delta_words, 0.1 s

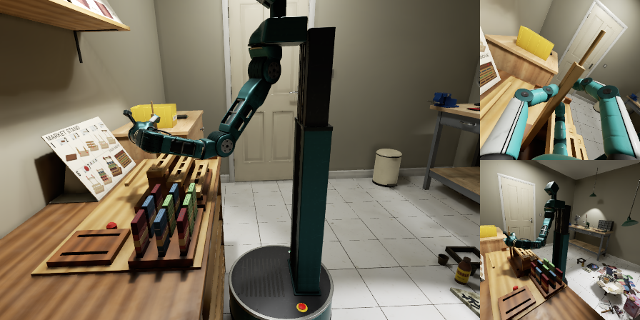R -355 217 1068, 2 1 100, 100 0 -2, 32, tips 0 -11 152, 26 15 153, -26 15 153. Base. Camera 472, -1 32 95, 100 3 0

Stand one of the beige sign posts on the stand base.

R left 1 down 3 tipaway 0 open 12t500497498i509505500m491505500 B500500500
